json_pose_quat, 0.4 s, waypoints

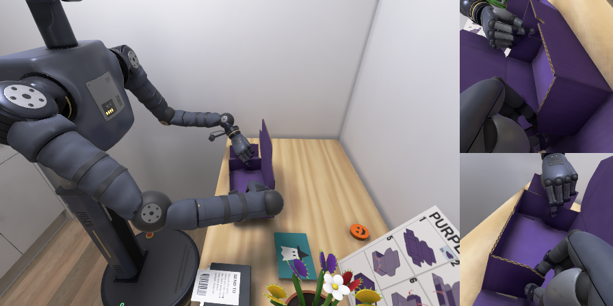R 530 -43 43, -28 24 -93, 5 97 24, 0, tips 15 41 123, 17 53 124, 6 45 63, -10 43 55, -22 42 50. L 540 183 45, 50 -7 -86, -15 98 -16, 0, tips 15 -40 123, 16 -57 124, 7 -45 63, -10 -43 56, -22 -42 51. Base. Camera 520 -613 660, -6 82 -57, 100 5 -4
{"right": {"position": [0.530, -0.043, 0.043], "rotation": [0.142, -0.009, -0.982, -0.121], "gripper": 0.000, "thumb": [0.015, 0.041, 0.123], "index": [0.017, 0.053, 0.124], "middle": [0.006, 0.045, 0.063], "ring": [-0.010, 0.043, 0.055], "little": [-0.022, 0.042, 0.050]}, "left": {"position": [0.540, 0.183, 0.045], "rotation": [0.256, -0.091, 0.961, -0.059], "gripper": 0.000, "thumb": [0.015, -0.040, 0.123], "index": [0.016, -0.057, 0.124], "middle": [0.007, -0.045, 0.063], "ring": [-0.010, -0.043, 0.056], "little": [-0.022, -0.042, 0.051]}, "base": [0.000, 0.000, 0.000]}

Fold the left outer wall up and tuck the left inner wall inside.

{"right": {"position": [0.530, -0.045, 0.032], "rotation": [0.158, -0.015, -0.981, -0.113], "thumb": [0.019, 0.065, 0.112], "index": [0.022, 0.029, 0.111], "ring": [-0.010, 0.043, 0.056]}, "left": {"position": [0.536, 0.182, 0.075], "rotation": [0.254, -0.091, 0.961, -0.059], "gripper": 0.010, "thumb": [0.015, -0.028, 0.124], "index": [0.015, -0.067, 0.125], "middle": [0.007, -0.044, 0.070], "ring": [-0.010, -0.041, 0.060], "little": [-0.022, -0.041, 0.054]}}
